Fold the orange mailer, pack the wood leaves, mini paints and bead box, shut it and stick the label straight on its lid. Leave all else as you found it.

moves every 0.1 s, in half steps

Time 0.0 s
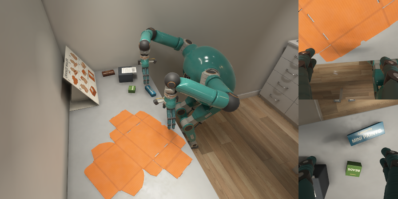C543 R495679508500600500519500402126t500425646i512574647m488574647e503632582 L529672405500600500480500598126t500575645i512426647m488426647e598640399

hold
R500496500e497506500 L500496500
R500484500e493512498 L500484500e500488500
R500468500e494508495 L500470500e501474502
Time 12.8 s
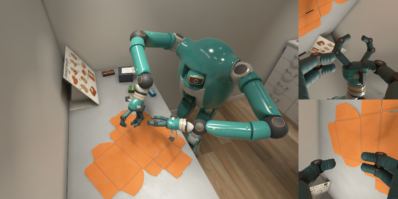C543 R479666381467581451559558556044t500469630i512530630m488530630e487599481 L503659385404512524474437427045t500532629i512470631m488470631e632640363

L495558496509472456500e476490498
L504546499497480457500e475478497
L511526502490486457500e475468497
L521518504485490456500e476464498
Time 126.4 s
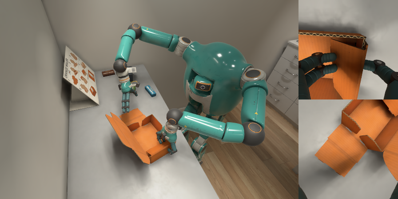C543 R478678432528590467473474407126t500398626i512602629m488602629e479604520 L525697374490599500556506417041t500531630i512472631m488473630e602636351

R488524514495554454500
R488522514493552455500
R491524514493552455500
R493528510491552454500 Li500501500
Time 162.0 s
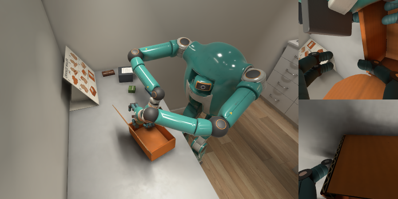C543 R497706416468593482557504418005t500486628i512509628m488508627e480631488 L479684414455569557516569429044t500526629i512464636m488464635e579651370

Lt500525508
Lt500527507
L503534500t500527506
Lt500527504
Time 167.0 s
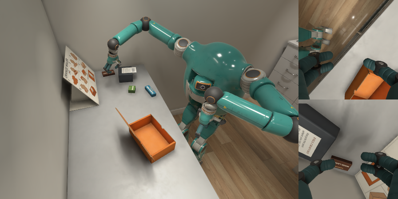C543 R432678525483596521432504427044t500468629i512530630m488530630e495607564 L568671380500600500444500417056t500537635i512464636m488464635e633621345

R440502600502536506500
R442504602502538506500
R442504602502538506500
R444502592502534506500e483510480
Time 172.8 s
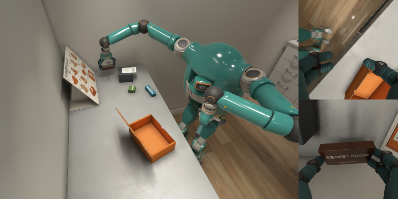C543 R418683548487595527410500456090t500443645i512554646m488547647e492611561 L568671380500600500444500417056t500537635i512464636m488464635e633620345

R543444415500474500500
R553476397500470500500
R557492389502466499500
R555496388500466500500
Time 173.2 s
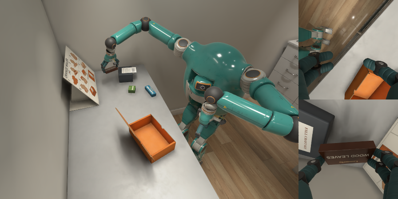C543 R430677526480595524423500436090t500443646i512555646m488547647e494607563 L568671380500600500444500417056t500537635i512464636m488464635e633620345

R557500387499466498500
R558500388499466498500i500486501m500499500e481502474
R555500388499466498500e476500465
R555500388499466498500
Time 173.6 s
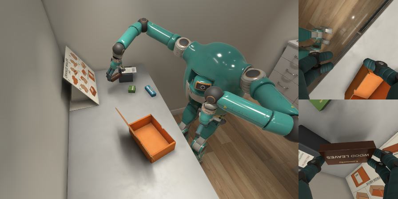C543 R442677502475595518442500419090t500443646i512554646m488547647e491608558 L568671380500600500444500417056t500537635i512464636m488464635e633620345

R557500387499466498500
R557496389500466500500
R557498389500466500500
R558500388500466500500e466508423
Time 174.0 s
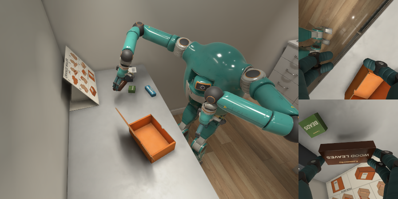C543 R455676477471595511464500407090t500443646i512554646m488547647e483610546 L568671380500600500444500417056t500537635i512464636m488464635e633620345

R555500388499466498500
R557498387499466498500
R557500389500468500500
R557498389500466500500
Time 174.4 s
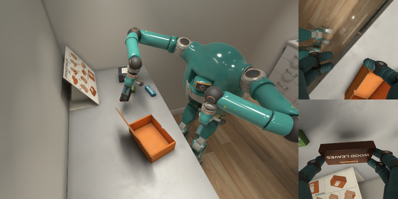C543 R468676453469595504489500401090t500443646i512554646m488547647e477613527 L568671380500600500444500417056t500537635i512464636m488464635e633620345

R557498387499466498500e491504402
R557498389499466498500e498502401
R557498389498466501500e505506401
R557498389498466501500e512508400
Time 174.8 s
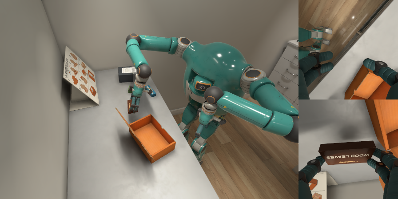C543 R480676428469595495515500401090t500443646i512554646m488547647e477614505 L568671380500600500444500417056t500537635i512464636m488464635e633620345

R557498389499466498500e518506401
R557500389499466498500e525508403
R555500388498466501500e532508403
R555496388498466501500e540504407
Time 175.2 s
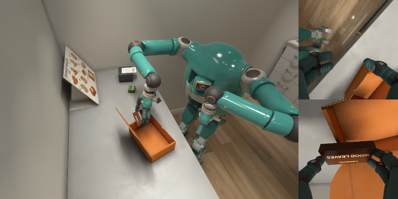C543 R493675403472595488540500408090t500443646i512554646m488547647e483615483 L567671380500600500444500417056t500537635i512464636m488464635e633620345

R557502389500466500500
R553498397497468500500
R533498437497480500500
R510498480
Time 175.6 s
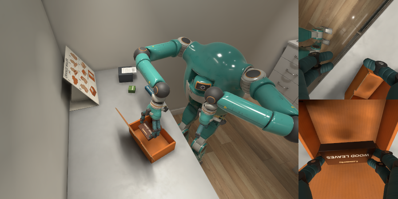C543 R502675386475595483556500417090t500443646i512554646m488547647e492617467 L568671380500600500444500417056t500537635i512464636m488464635e633620345

hold
R498500501500500500500
hold
hold
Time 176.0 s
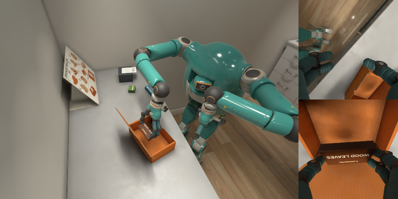C543 R502675386475595483556500417090t500443646i512554646m488547647e492617467 L568671380500600500444500417056t500537635i512464636m488464635e633620345

R497552500
R493602498
R494610499e501556494
R497586500e504540495
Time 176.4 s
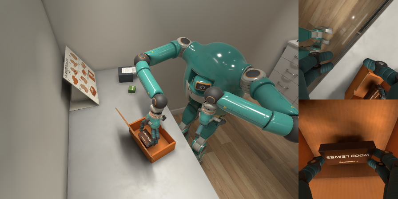C543 R501694385475595483556500417090t500443646i512554646m488547647e492626466 L567671380500600500444500417056t500537635i512464636m488464635e633620345

R500564500
R501546502
R501524502
R498518501
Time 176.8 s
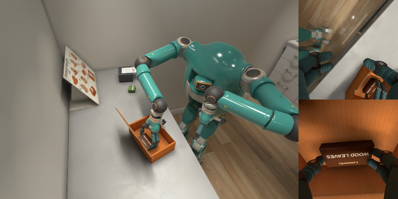C543 R501700385475595480556498417091t500443646i512554647m488547646e492631466 L568671380500600500444500417056t500537635i512464636m488464635e633620345

hold
hold
R499502498500500500500m500500501
hold
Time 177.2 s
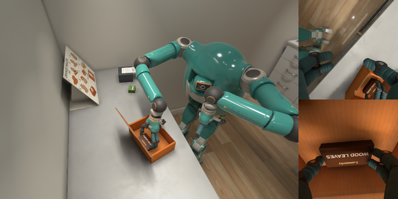C543 R501700385475595479556496417090t500443645i512554647m488547646e491631467 L568671380500600501444501417056t500537635i512464636m488464635e633620345

hold
hold
hold
R500500500500500500500
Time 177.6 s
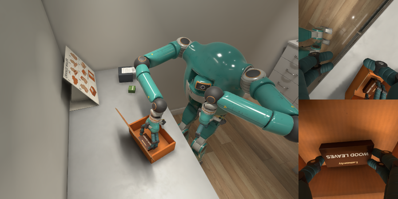C543 R501700385475594479556496417090t500443646i512554647m488547646e492631466 L568671380500600500444500417056t500537635i512464636m488464635e633620345

hold
hold
hold
R500500500500500500500
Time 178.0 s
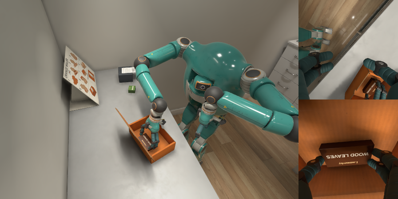C543 R501700385475594479556496417090t500443646i512554647m488547647e491631467 L568671380500600500444500417056t500537635i512464636m488464635e633620345

hold
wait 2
Rt500509501i500489500
R500508500504500499500t500504501i500495501
R500514503508500501500t500499500i500501500
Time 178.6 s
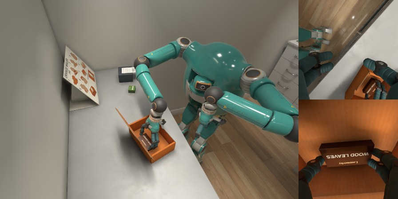C543 R501700385475594479556497417091t500443646i512554647m488547647e492631466 L568671380500600500444500417056t500537635i512464636m488464635e633620345

R498514504508500501500t500498500i500502500m500502500
Rt500497500i500503500m500503501
Rt500496500i500503500m500505501
Rt500494500i500508500m500515501
